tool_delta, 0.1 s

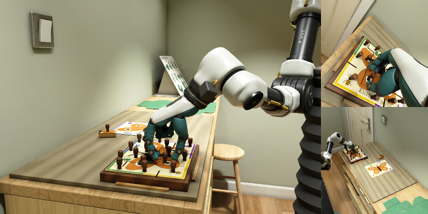R 14 220 588, -3 100 7, -97 -4 22, 26, tips 15 26 124, 24 68 125, 6 68 125, -10 40 63, -22 40 57. Base. Camera 277, 0 19 98, 100 -1 0

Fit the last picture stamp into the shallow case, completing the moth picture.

R499501492500500500501t500500500i500499500m500500500r500500501l500500501 B500500500
